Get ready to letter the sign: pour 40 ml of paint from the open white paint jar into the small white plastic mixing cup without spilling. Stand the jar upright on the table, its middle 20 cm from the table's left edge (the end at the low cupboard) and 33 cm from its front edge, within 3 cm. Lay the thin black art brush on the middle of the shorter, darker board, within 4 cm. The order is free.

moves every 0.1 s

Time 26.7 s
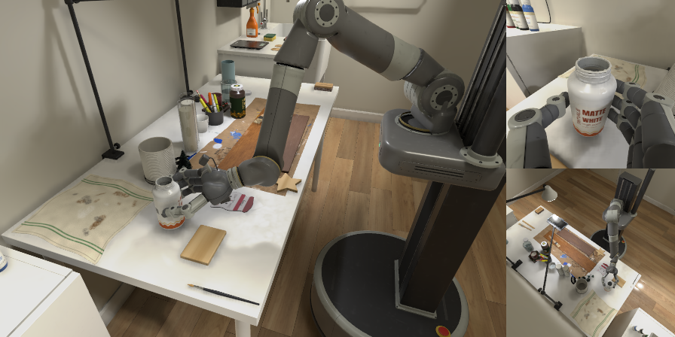C534 R441646425406532488488500599066t500455675i530542678m500544678r470542678e537535464

R499504500
hold
hold
hold
hold
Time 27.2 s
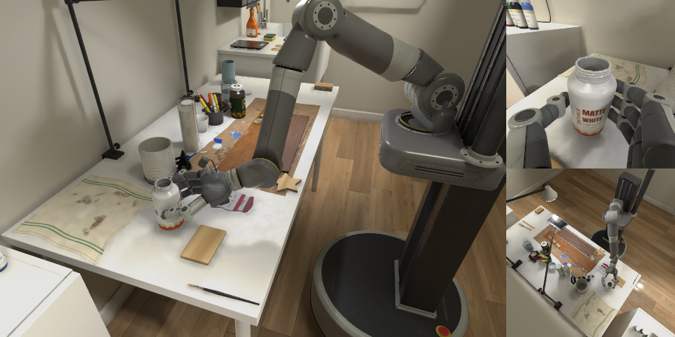C534 R441647425406532488487500599066t500455676i530542678m500544678r470542678e536536464

hold
hold
hold
hold
R500499500
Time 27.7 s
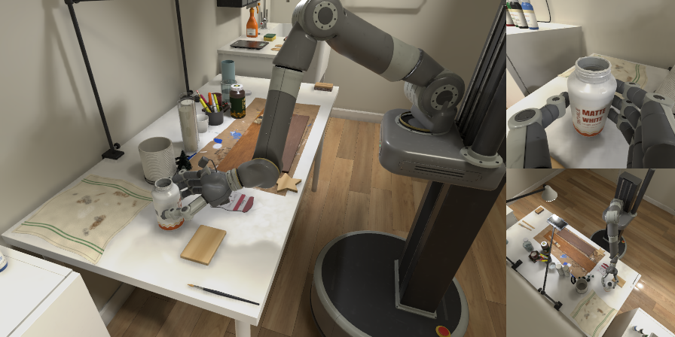C534 R441647425406532488487500599066t500455676i530542678m500544678r470542678e537536464

hold
hold
hold
hold
hold
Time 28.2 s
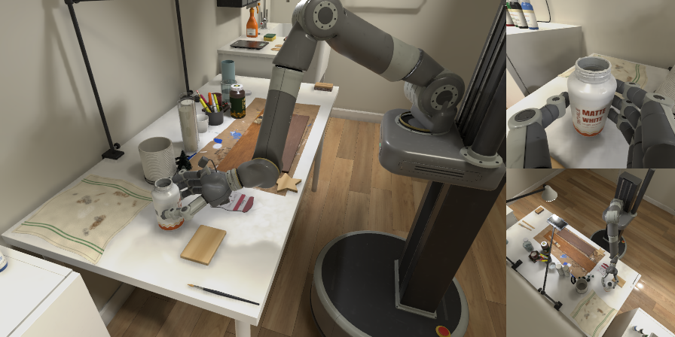C534 R441647425406532488487500599066t500455676i530542678m500544678r470542678e537536464

hold
hold
Rt500525495i500487498m500486498r500486498
Rt500509499i500496500m500495500r500495500
Rt500499500i500501500m500501500r500501500
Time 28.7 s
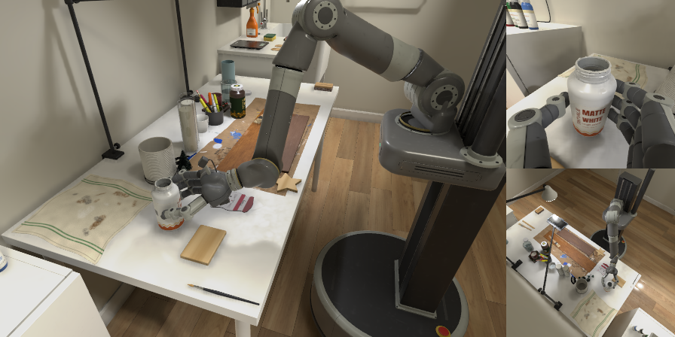C534 R441647425406532488487500599067t500454676i530542678m500544678r470543678e537536464

Rt500498500i500502500m500502500r500502500
Rt500497500i500503500m500503500r500503500
Rt500497500i500504500m500504500r500504500
Rt500497500i500505500m500503500r500504500
hold
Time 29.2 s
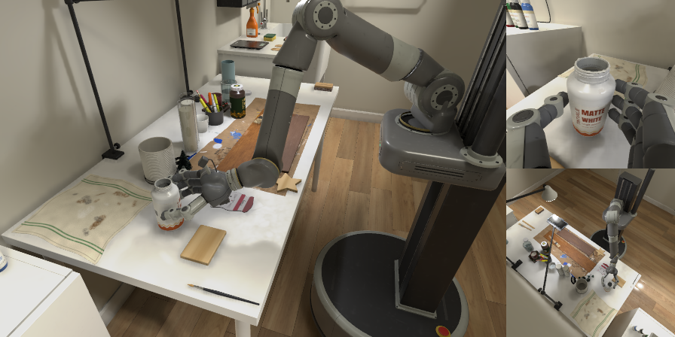C534 R440646425406532488487500599076t500450676i530547678m500549678r470547678e537536464

Rt500499500
hold
hold
hold
Rt500498501i500504500m500502500r500505500
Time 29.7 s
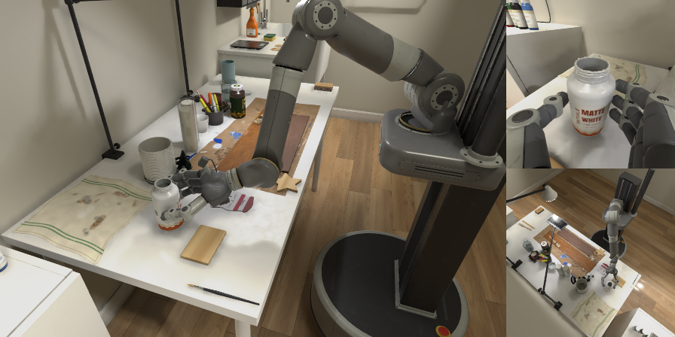C534 R441646425406532488487500599077t500449676i530549678m500549678r470548678e537536464

Rt500487503i500518501m500512502r500518500
Rt500477504i500549495m500527503r500549495
Rt500468501i500561485m500530501r500561485
Rt500473498i500547482m500528497r500548482
Rt500482497i500523487
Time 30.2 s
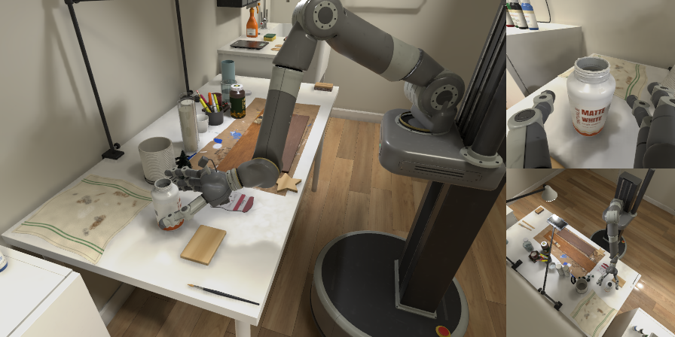C534 R441646425406532488487500599141t500418679i530610668m500582680r470611667e537536464

Rt500489497i500512491r500512491
Rt500494498i500508494r500508493
Ri500506495
R503500501t500507500m500492500
R508498502t500512500m500488500
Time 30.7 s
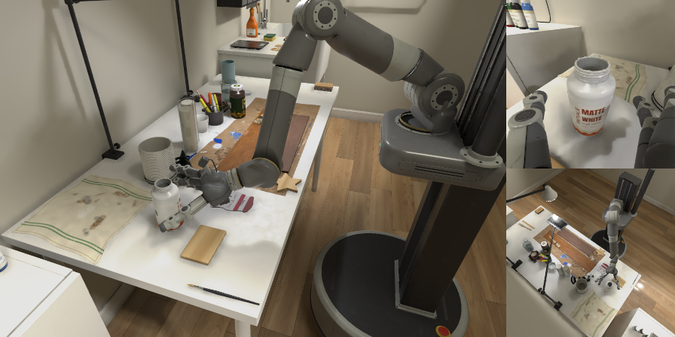C534 R441647425406532488487500599152t500410676i530624657m500588678r470624657e537536464

R517493502t500511500m500489500r500501500
R528489502500501499500t500509499m500489499
R533488496500502495500t500507499m500489499
R531491486501504490500t500506500m500489500
R525496478501506486500t500506499m500487500
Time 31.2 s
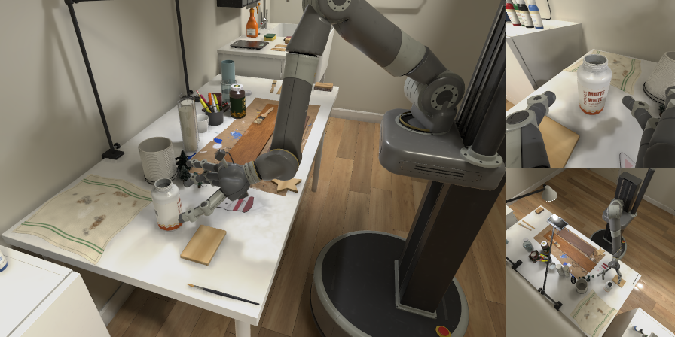C534 R455642423408539491491501600120t500425676i530624657m500568678r470625657e543525462

R518500473501506484500t500507499m500487500
R512502473501506483500t500508499m500488500
R510502473501506483500t500509500m500488500
R509502473501506484500t500509500m500488495
R509502475501506485500t500510500m500488491
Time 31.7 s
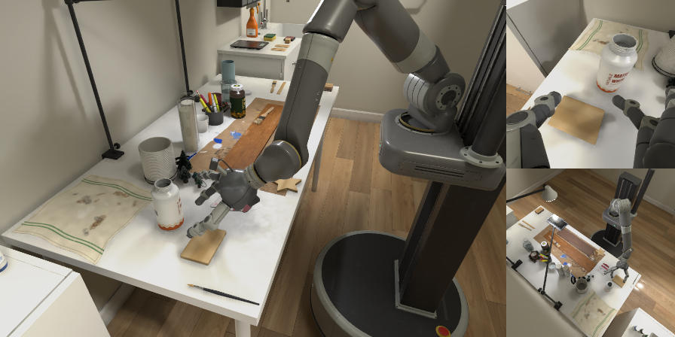C534 R463643409424564502502500600089t500436676i530624657m500548677r470625657e553517449

R509502475501505485500t500510500m500487483
R508502476501505486500t500510500m500488487e496505496
R508503477501505486500t500510500m500489492e487512507
R508504478501506485500t500512493m500490498e485515505
R509504475500506484500t500512489m500489500
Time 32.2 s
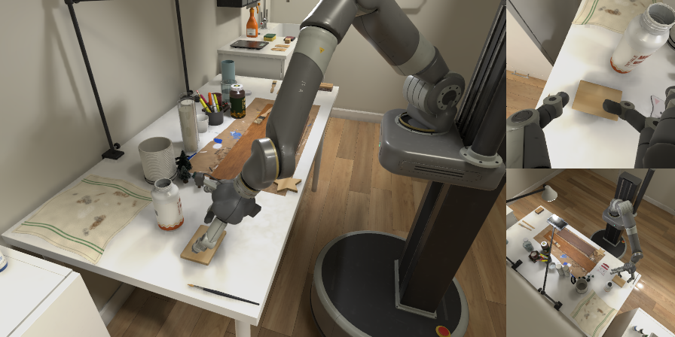C534 R468645395444582510512496599054t500451674i530624657m500528660r470625657e550520446

R509504474500506484500t500512485m500495500
R509504474501506484500t500512488m500495500e482527496
R510504474501505483500t500509493
R509505475501506484500t500507497m500498500
R509505474500506484500t500505500
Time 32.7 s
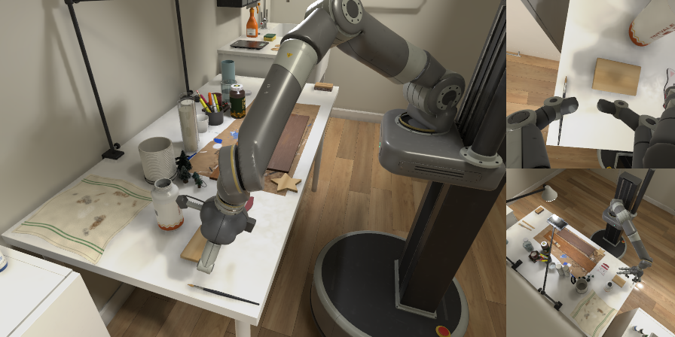C534 R474647381474595516522489597029t500469658i530624657m500521660r470625657e541535441

R509505473500505484500t500505500e487537482
R508505475501505485500t500507500e487543481
R508508477501506486500e490547479
R506515482500505489500t500501499m500498499e493544482
R504521489500503493500t500502498i500496504m500493497r500497502e495537487
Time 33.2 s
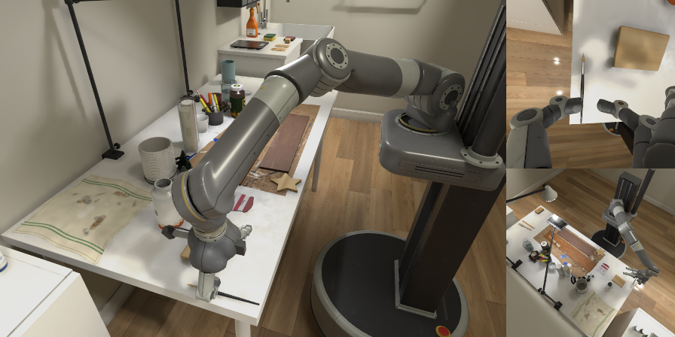C534 R479652368502598518527482594022t500476658i530624657m500520660r470625657e536558431

R502519496500501497500t500500499i500500501m500498500r500499500e496524494
R500514499t500503499i500497503m500496498r500498502e497514500
R500507500t500501501i500501499m500504501r500502498
Ri500502498m500504501
R500499500500500500500
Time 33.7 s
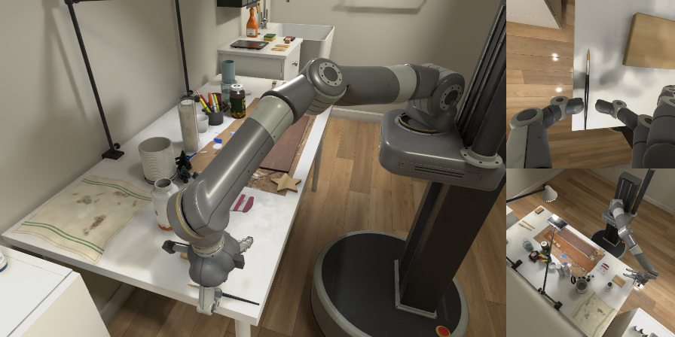C534 R480659366505598518528481594019t500477657i530621660m500519659r470621660e534566429

Ri500504496m500502501
Rr500503497
Rr500503497
R500501501i500504496r500503497
R499502501499500501500r500506494e497501505
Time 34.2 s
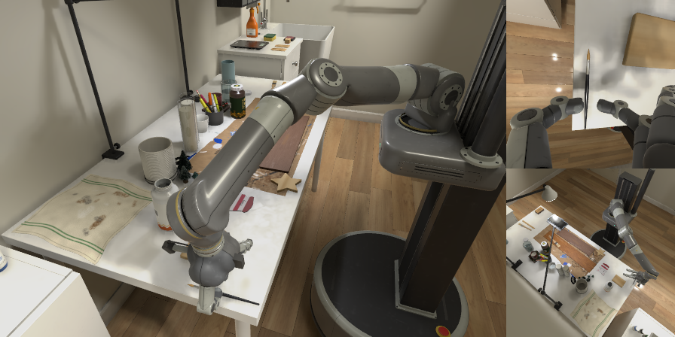C534 R480659366506598519528481594020t500477657i530622660m500520660r470618663e534566429

R499503501498500501500e495503510
R499503501497501501500e494503510
R499503501
R499504501498500500500
R499505500498500501500
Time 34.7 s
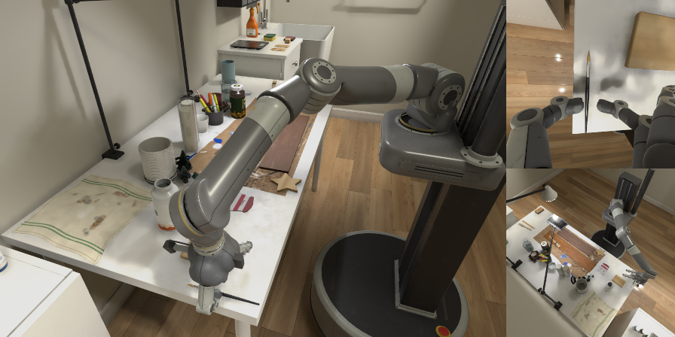C534 R479661367504599515528485595020t500477658i530622660m500520660r470619662e532567434

R499505501498500501500
R499504501
R499505501499500500500
R500505500
R501505500
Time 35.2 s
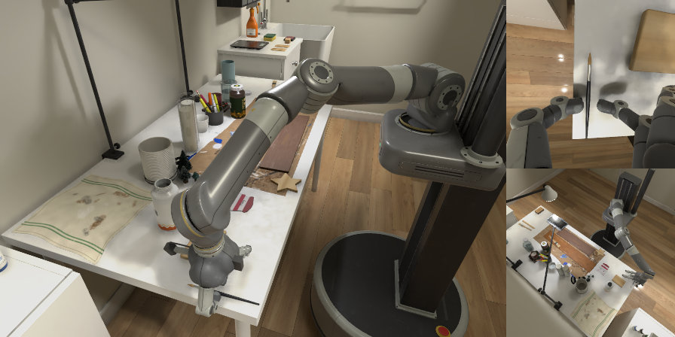C534 R479664367504599512529487595020t500477658i530622660m500520660r470619662e532568435

R501505500
R500505500
R500500500
Rt500500501
Rt500500501
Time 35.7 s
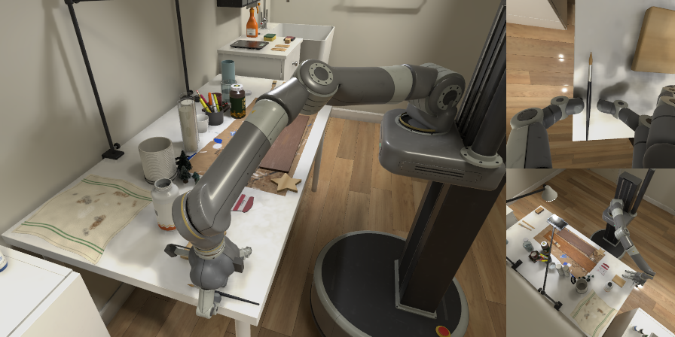C534 R479665367504599512529487595020t500477657i530622660m500520660r470619662e532568435

Rt500500501
hold
hold
Rt500501501i500503497m500499500
Rt500505500m500495500
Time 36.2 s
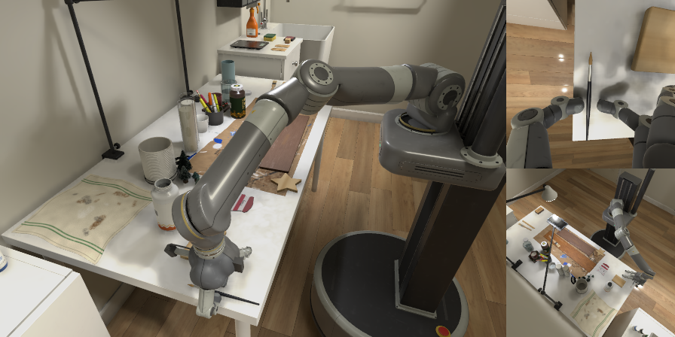C534 R479665367504599512529487595020t500478658i530622660m500520660r470619662e532568435

hold
Rt500504500m500495500
Rt500503500m500495500
Rt500503500m500495500
Rt500503500m500495500
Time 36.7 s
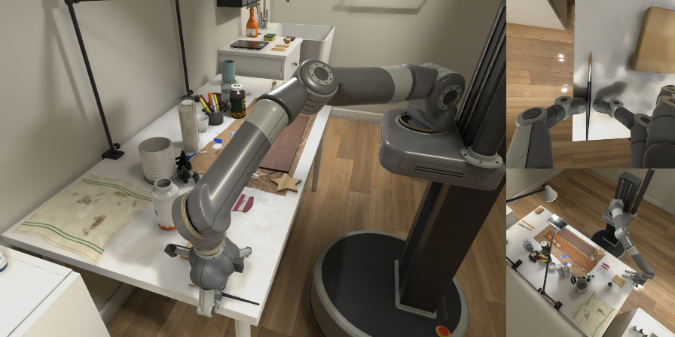C534 R479665367504599512529487595006t500483658i530621660m500513660r470619662e532568435

Rt500504500m500495500
Rt500504500m500495500
Rt500501500m500499500
Rt500501499i500503497m500497498r500505496
Rt500502498i500499501m500495497r500501499
